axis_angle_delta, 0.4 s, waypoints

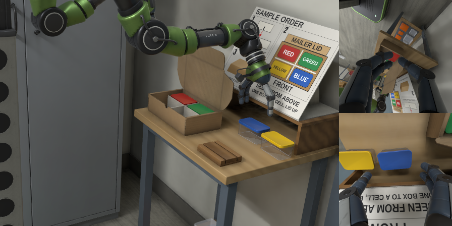R 655 -324 117, 12 0 -99, -4 100 0, 108, tips 0 -63 146, 12 62 147, -12 62 147. L 521 164 237, -3 -42 -91, 92 35 -19, 10, tips 0 14 145, 12 -13 146, -12 -13 146. Base. Camera -434 -1483 706, 50 78 -38, 85 -52 7

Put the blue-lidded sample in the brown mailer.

right position: 0.0 0.8 -5.5; rotation: -0.68 -0.62 0.38 0.2; gripper: 10.8; thumb: 0.0 0.0 0.0; index: 0.0 0.1 0.0; middle: 0.0 0.1 0.0
left position: -0.1 0.0 0.0; gripper: 1.0; thumb: 0.0 0.0 0.0; index: 0.0 0.0 0.0; middle: 0.0 0.0 0.0
base: 0.0 0.0 0.0
